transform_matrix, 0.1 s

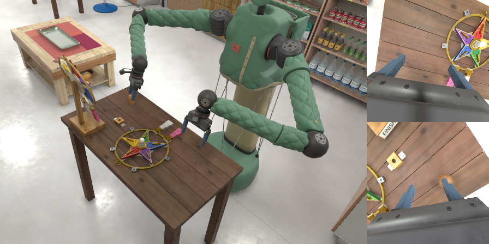R 691 -341 95, 27 -5 -96, -41 -91 -7, 68. L 724 192 178, 28 -2 -96, 9 -100 4, 110. Base. Camera 1505 829 1159, -55 -50 -66, -72 69 8
right matrix: 0.871 -0.410 0.270 0.691 -0.413 -0.909 -0.048 -0.341 0.265 -0.070 -0.962 0.095; gripper: 0.068
left matrix: 0.955 0.087 0.282 0.724 0.096 -0.995 -0.017 0.192 0.279 0.043 -0.959 0.178; gripper: 0.110
base: 0.000 0.000 0.000

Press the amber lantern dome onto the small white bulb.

right matrix: 0.918 -0.279 0.283 0.673 -0.271 -0.960 -0.068 -0.375 0.291 -0.014 -0.957 0.090
left matrix: 0.955 0.087 0.282 0.723 0.095 -0.995 -0.016 0.192 0.279 0.043 -0.959 0.177
